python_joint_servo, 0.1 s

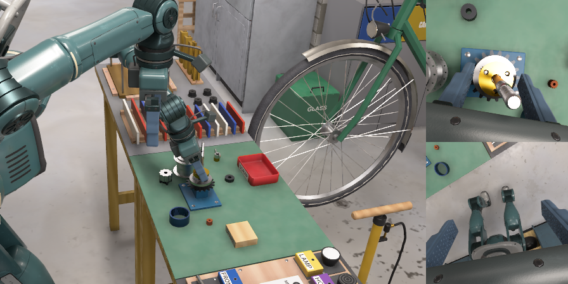R joints 150 22 -120 84 -36 97 -130, 402 -109 416, 0 0 -100, 0 -100 0, 110. L joints 104 47 -115 109 -111 65 77, 520 218 90, 42 6 -91, 14 -99 0, 58. Torso joints 404. Base. Camera 430 -971 904, 8 85 -52, 100 -6 7
right.servo_j([2.626, 0.382, -2.087, 1.461, -0.635, 1.697, -2.264])
right.gripper.move(0.110)
left.servo_j([1.820, 0.816, -2.016, 1.904, -1.935, 1.135, 1.336])
left.gripper.move(0.058)
torso.move(0.404)
base.move(0.000, 0.000, 0.000)

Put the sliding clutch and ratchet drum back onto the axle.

left.servo_j([1.822, 0.820, -2.015, 1.907, -1.933, 1.137, 1.335])
